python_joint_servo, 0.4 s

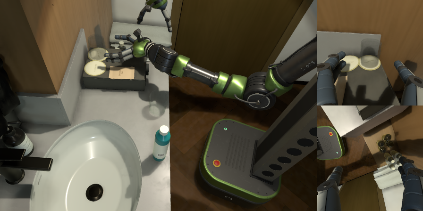R joints -16 73 4 11 -115 17, 682 -34 125, 0 0 -100, 100 0 0, 126, tips 0 -75 146, 12 74 147, -12 74 147. L joints -1 11 84 62 -31 34, 768 192 128, 96 21 -20, 21 -98 -1, 113, tips 0 66 145, 12 -64 147, -12 -64 147. Torso joints 627. Camera 371 851 764, 16 -58 -80, -93 -37 8
right.servo_j([-0.272, 1.273, 0.068, 0.191, -2.014, 0.295])
right.gripper.move(0.126)
right.move_thumb(0.000, -0.075, 0.146)
right.move_index(0.012, 0.074, 0.147)
right.move_middle(-0.012, 0.074, 0.147)
left.servo_j([-0.014, 0.200, 1.470, 1.089, -0.545, 0.589])
left.gripper.move(0.113)
left.move_thumb(0.000, 0.066, 0.145)
left.move_index(0.012, -0.064, 0.147)
left.move_middle(-0.012, -0.064, 0.147)
torso.move(0.627)

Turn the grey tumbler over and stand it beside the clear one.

right.servo_j([-0.272, 1.273, 0.069, 0.191, -2.015, 0.295])
left.servo_j([-0.016, 0.214, 1.436, 1.118, -0.537, 0.555])
left.gripper.move(0.112)
left.move_thumb(0.000, 0.064, 0.145)
left.move_index(0.012, -0.063, 0.147)
left.move_middle(-0.012, -0.063, 0.147)
